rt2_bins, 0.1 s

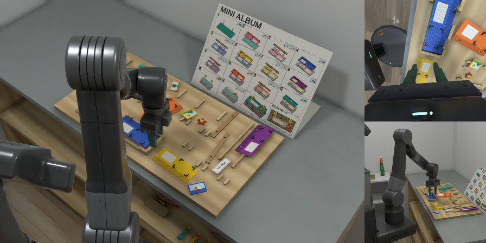R 436 47 98, 0 1 -100, 100 2 0, 42. Camera -380 -340 1145, 63 24 -74, 35 -94 0

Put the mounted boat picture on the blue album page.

0 118 109 123 128 127 146 158
